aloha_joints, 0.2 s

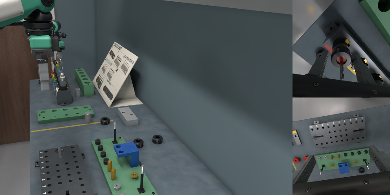R joints 127 76 -108 115 -75 102 -141, 461 -424 334, 0 0 -100, 0 100 0, 110. L joints 110 68 -122 91 -82 76 56, 578 512 144, 0 -1 -100, 59 -80 1, 53. Torso joints 695. Base. Camera 436 -1146 568, 39 84 -38, 91 -40 6
[1.917, 1.191, -2.136, 1.584, -1.439, 1.322, 0.976, 0.48, 2.219, 1.334, -1.891, 2.005, -1.308, 1.786, -2.466, 1.00, 0.695, 0.000, 0.000, 0.000]

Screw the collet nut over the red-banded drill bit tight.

[1.917, 1.191, -2.136, 1.585, -1.439, 1.323, 0.977, 0.12, 2.219, 1.334, -1.891, 2.005, -1.309, 1.786, -2.466, 1.00, 0.695, 0.000, 0.000, 0.000]
